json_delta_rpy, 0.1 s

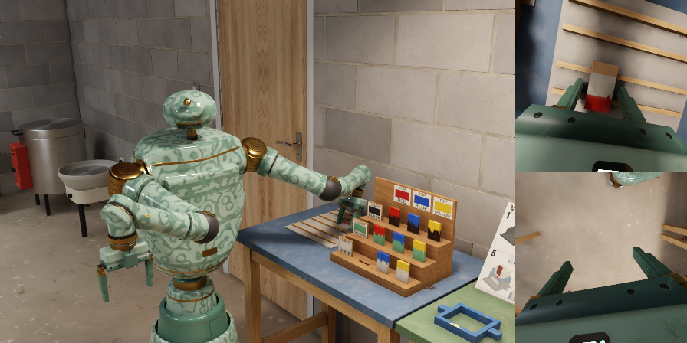R 407 -399 995, 0 0 -100, 0 100 0, 110. L 156 658 810, 0 -38 -92, -100 1 0, 63. Base. Camera 1594 -861 1663, -77 57 -29, 60 80 -3

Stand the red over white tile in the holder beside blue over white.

{"left": {"position": {"x": -0.1, "y": -1.1, "z": -1.2}}}
